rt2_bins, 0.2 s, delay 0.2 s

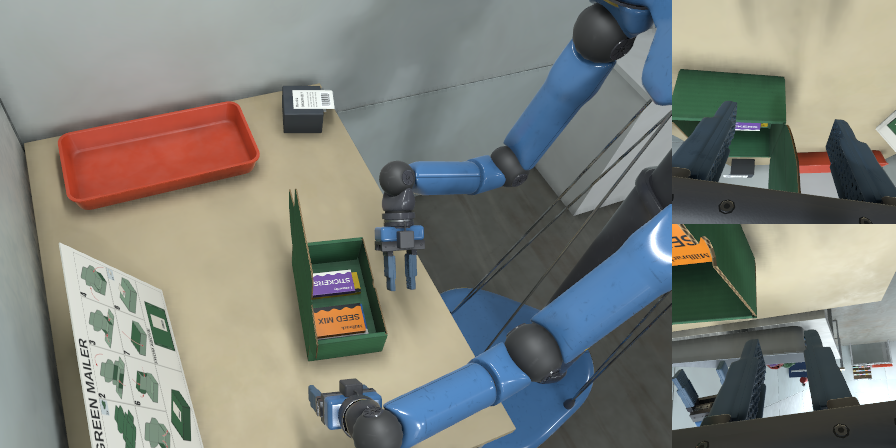R 469 63 923, 2 79 -61, -99 -5 -10, 34. L 642 281 925, 14 -61 -78, 99 5 14, 75. Base. Camera 790 674 1996, -15 -58 -80, -99 14 8

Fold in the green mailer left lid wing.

0 128 128 128 128 128 128 163 128 128 128 128 128 128 52 128 130 127
